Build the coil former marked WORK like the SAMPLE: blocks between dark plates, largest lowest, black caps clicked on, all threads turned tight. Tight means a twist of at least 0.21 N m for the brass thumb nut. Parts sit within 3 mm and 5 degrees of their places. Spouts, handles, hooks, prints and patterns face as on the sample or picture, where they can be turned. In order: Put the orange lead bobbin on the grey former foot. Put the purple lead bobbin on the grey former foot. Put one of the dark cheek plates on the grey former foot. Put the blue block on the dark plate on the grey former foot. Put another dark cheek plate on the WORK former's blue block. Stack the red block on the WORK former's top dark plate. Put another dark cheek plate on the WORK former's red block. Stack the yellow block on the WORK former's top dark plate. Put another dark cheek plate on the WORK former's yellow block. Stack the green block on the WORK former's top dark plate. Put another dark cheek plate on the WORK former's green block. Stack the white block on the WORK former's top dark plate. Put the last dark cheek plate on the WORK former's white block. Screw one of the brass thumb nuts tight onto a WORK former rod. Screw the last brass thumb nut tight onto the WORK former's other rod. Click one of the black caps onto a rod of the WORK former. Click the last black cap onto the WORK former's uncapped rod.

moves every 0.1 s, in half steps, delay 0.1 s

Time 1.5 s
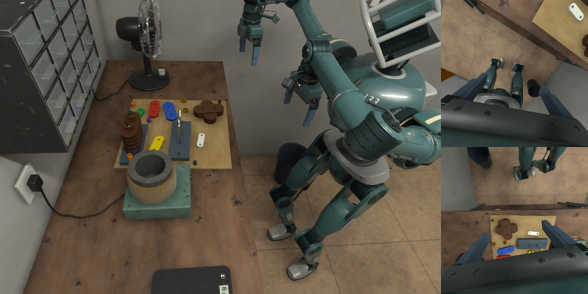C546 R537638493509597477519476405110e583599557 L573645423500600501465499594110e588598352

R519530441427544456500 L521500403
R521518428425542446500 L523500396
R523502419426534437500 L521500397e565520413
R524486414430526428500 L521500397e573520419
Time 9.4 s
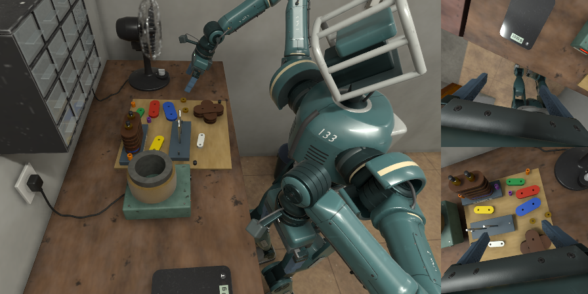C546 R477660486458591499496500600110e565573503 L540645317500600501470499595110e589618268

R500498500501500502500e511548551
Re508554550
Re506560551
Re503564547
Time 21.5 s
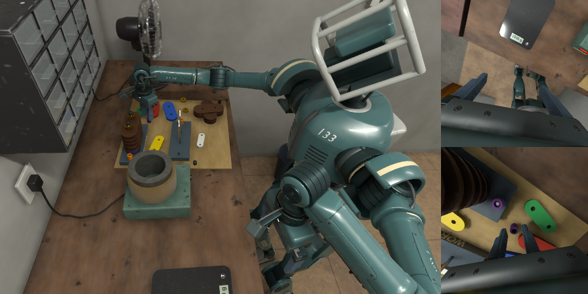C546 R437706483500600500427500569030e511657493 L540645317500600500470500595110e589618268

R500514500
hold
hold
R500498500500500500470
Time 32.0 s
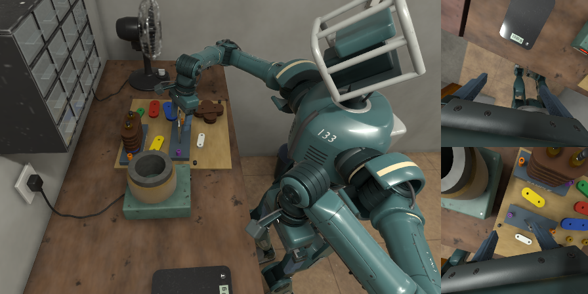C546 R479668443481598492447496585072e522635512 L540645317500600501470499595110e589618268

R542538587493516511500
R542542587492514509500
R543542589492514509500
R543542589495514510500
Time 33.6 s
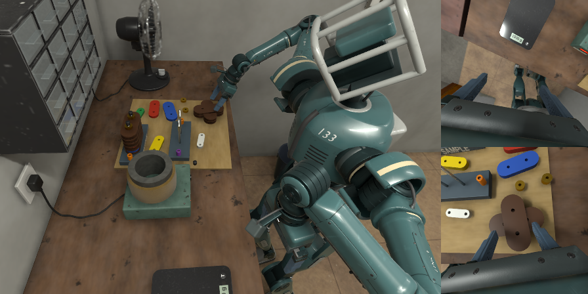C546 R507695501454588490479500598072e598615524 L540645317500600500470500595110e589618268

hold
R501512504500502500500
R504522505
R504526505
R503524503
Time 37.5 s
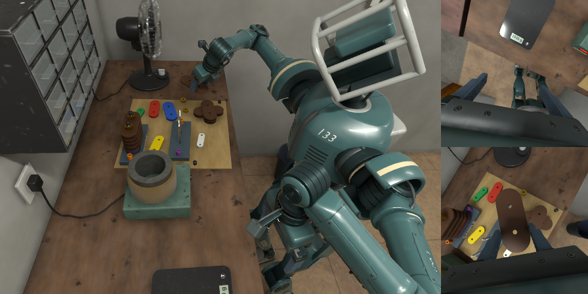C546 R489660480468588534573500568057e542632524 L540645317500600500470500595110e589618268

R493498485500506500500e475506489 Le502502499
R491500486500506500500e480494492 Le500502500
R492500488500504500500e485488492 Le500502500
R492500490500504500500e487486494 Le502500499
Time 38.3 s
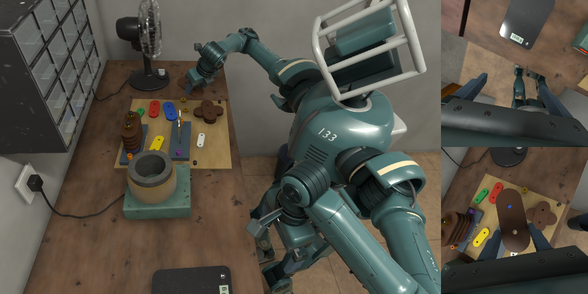C546 R486660475471588537578500563057e534629520 L540645317500600500470500595110e590618268

R492500490500506500500e484490491
R487500481501510502500e473488482
R471502459500522500500e446472463
R456504439500532500500e422458438
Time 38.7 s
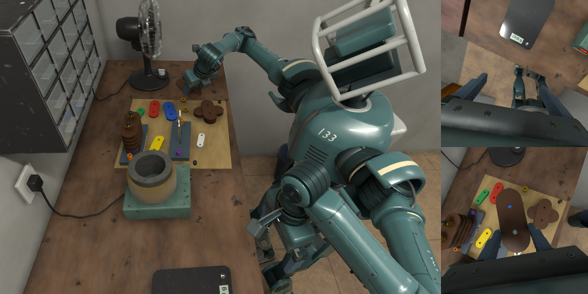C546 R483660472473588539582500557057e527625516 L540645317500600500470500595110e590617268

R449508431500536500500e418462424
R452514432500536500500e430460424
R454520433498536501500e441452419
R453522436499536503500e449454416
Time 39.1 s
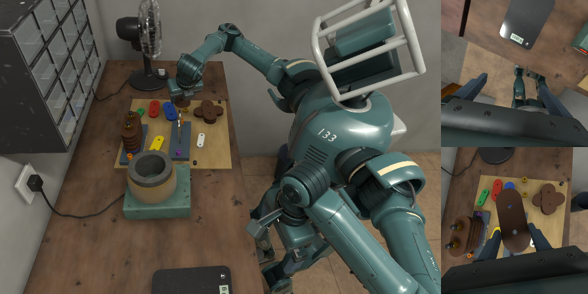C546 R473663457485588545595499533057e511616499 L540645317500600500470500595110e590618268

R455528435501536502500e454462412
R459530442501532502500e461470416
R468524456499524503500e476476436
R480514473498516501500e488482458
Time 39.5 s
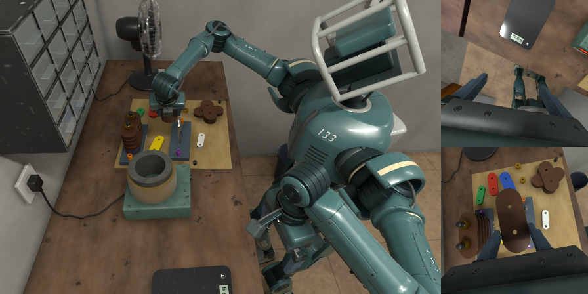C546 R463670443497588547600500506057e503609481 L540645317500600500470500595110e590617268

R492506488
R499502496500502500500
hold
hold
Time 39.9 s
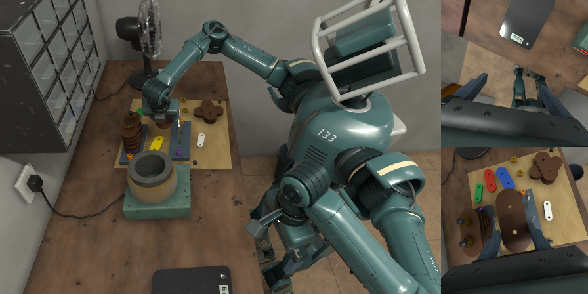C546 R462671441499588547600500502057e502608479 L540645317500600500470500595110e590617268

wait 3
R516500509
R536502520
R549502528
R552502529
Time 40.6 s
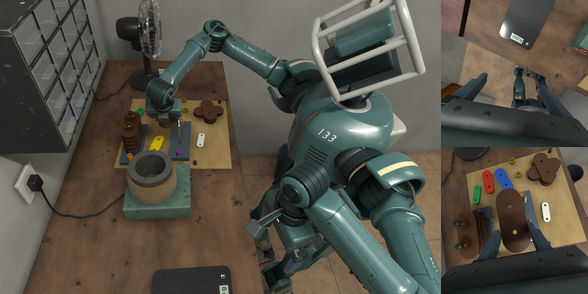C546 R467671444498588547600500503057e505608485 L540645317500600501470499595110e590617268

R538508519
R520516508
R505530503
R501542502
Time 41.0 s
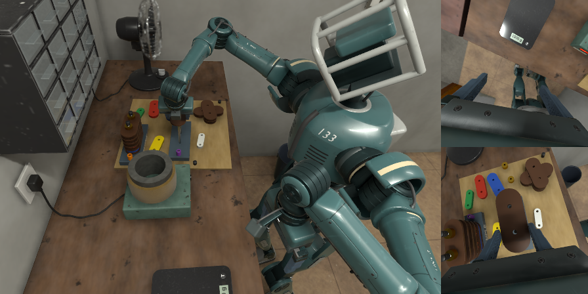C546 R474673448498588547600500503057e507610489 L540645317500600501470499595110e590617268

R500544500
R500534500
R500518500
R500506500
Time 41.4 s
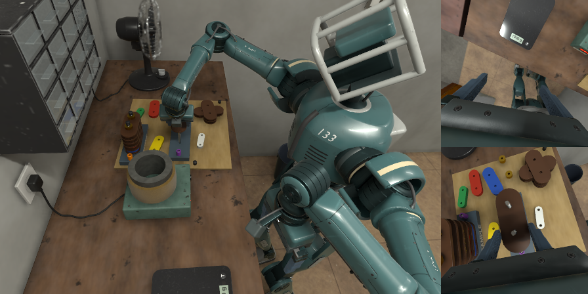C546 R474682448499588547600500502057e505613488 L540645317500600500470500595110e590617268

hold
hold
R500516500
R498536501
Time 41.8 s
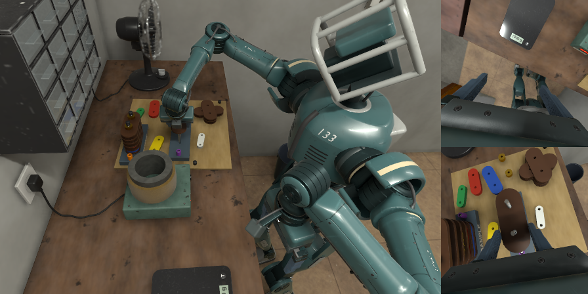C546 R474684448499588547600500502057e505613488 L540645317500600500470499595110e590617268

R497558499e490518489
R497572499e486526484
R499572498e487530487
R498562501e490526491
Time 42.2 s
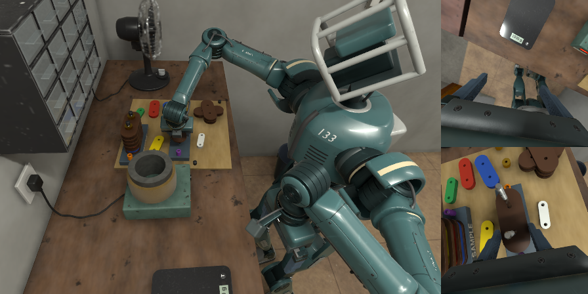C546 R474697448499588547600500502057e503619486 L540645317500600500470499595110e590617268

R498544501e492518490
R498526501500500500513
hold
R500502500
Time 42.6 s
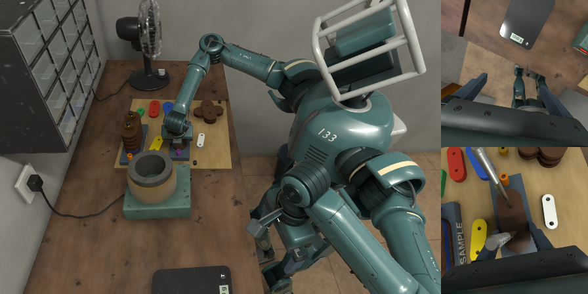C546 R474704448499588547600500502070e502622484 L540645317500600500470500595110e590617268

hold
hold
hold
R500480500
R500456500498498501494
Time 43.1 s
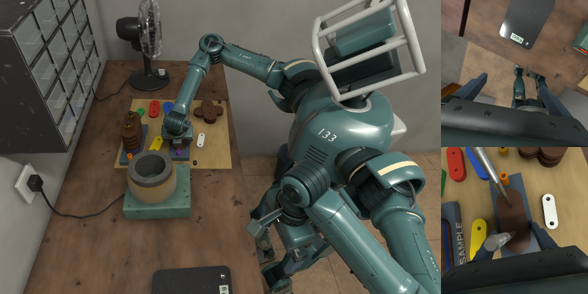C546 R474702448499588547600500502070e502621485 L540645317500600500470500595110e590617268

R502424499497494499500
R500402500497492499500
R498392507496490499500
R494394521496490499500e532456533
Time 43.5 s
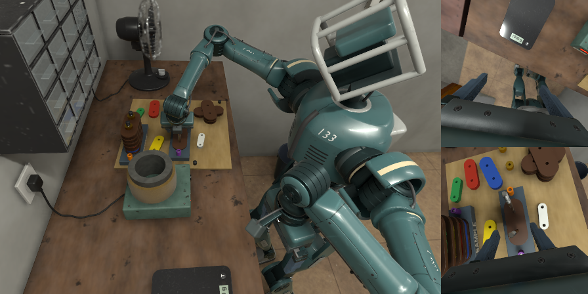C546 R474683448496589545600500508064e506613490 L540645317500600501470499595110e590617268

R487412549496488499500e538472544
R479434575495488497500e545492559
R471468596495488497500
R467496604497490499500
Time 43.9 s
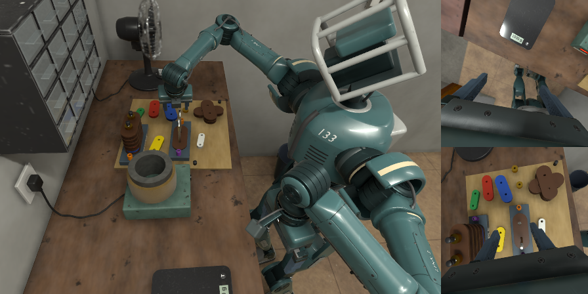C546 R469668463493591540599500517064e516611502 L540645317500600501470499595110e590617268

R469524601497490499500
R470548592496488499500
R475572576496488499500
R480590560496490501500
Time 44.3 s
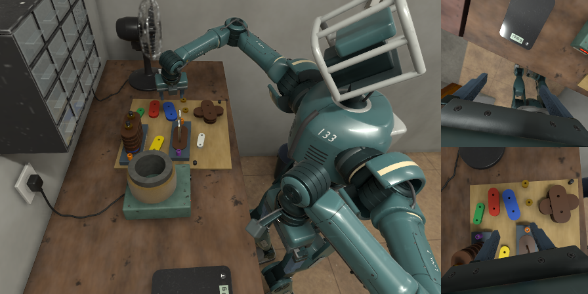C546 R462680484491593537597499526064e524619512 L540645317500600501470499595110e590617268

R484600546498490501500
R487600536498490501500
R492580526498492501500
R496554518498496501500
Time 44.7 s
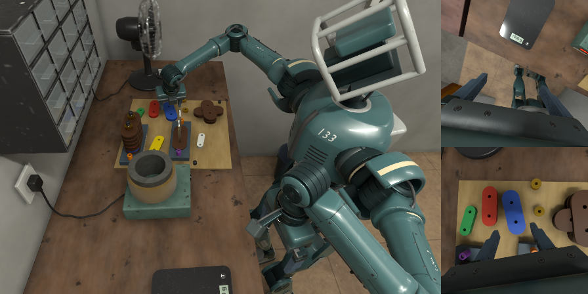C546 R460698491489593535595500531064e525625514 L540645317500600501470499595110e590617268

R496526508
hold
hold
hold
R500500500
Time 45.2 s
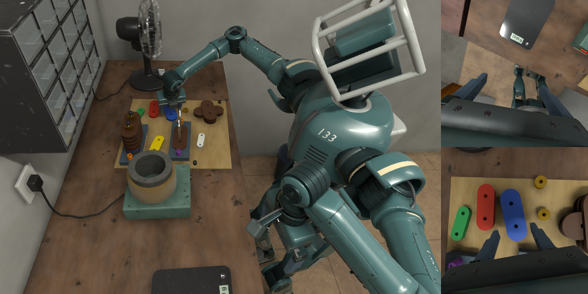C546 R460701492488593534595500532064e525626514 L540645317500600500470500595110e590617268

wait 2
R503516501
R503530503
R501536504
R500532500
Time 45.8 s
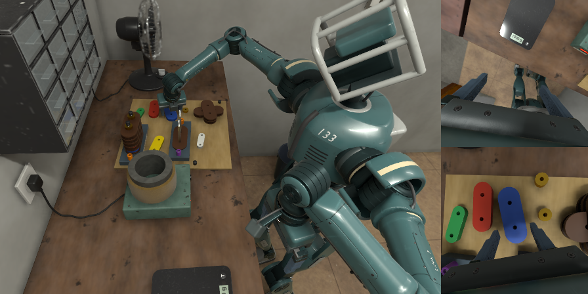C546 R460706493488593534595500532064e525627514 L540645317500600500470500595110e590617268

R500520500
R500506500
hold
R500500500500502500460
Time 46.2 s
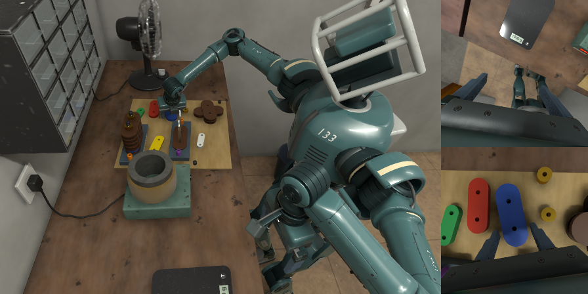C546 R460709493488593534595500532064e524628513 L540645317500600500470500595110e590617268

R500500500500502500460
R499500498500500500460
R500500500500500500460
R500500500500500500490
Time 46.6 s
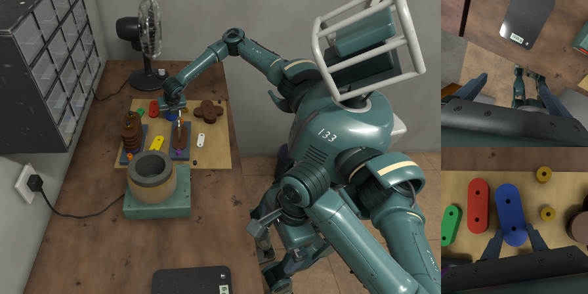C546 R460709493489593534595500531049e524628513 L540645317500600500470500595110e590617268

R500500500500500500490
R500500500500500500490
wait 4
R501482497
R503462495
R506434485500506500500
R509414476500510500500
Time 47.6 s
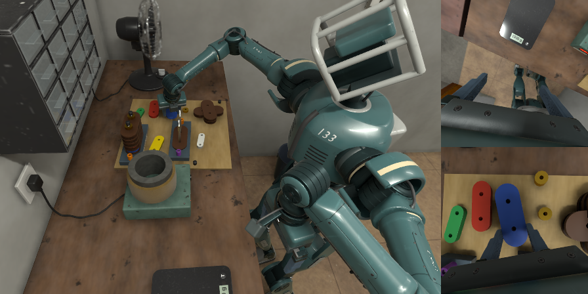C546 R461701491489593534596500530049e525627514 L540645317500600500470500595110e590617268

R511402469499512498500
R512400466499512498500
R513402462500512500500
R514408455500512500500
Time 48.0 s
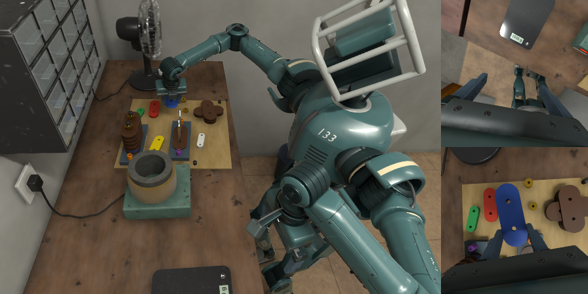C546 R463680484492593535598500521049e525622513 L540645317500600500470500595110e590617268

R519422437502512499500
R524440420502512499500e466464463
R526466409500512500500e462466456
R527488404500512500500e461472452
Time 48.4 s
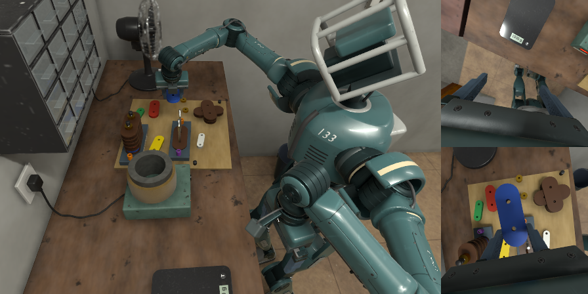C546 R468667468495593536599500512049e518615506 L540645317500600500470500595110e590617268

R526506403500512500500
R526516407500512500500
R520518428499508498500
R514516453499506498500
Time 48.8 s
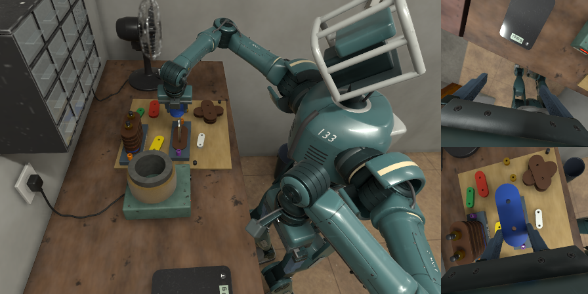C546 R473669447499593536600500504049e510612495 L540645317500600500470500595110e590617268

R506508479
R502502493498500501500
R500500500
hold
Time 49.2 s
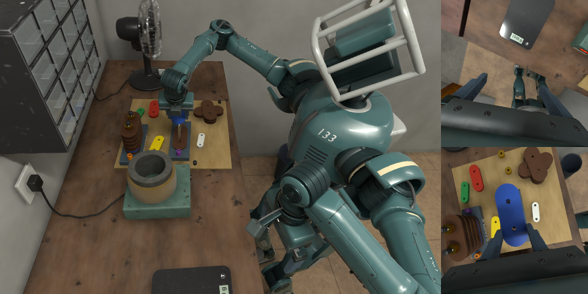C546 R474670446499594535600500503049e509612493 L540645317500600500470500595110e590617268

hold
hold
R501510502503500501500
R501522502
R500536500
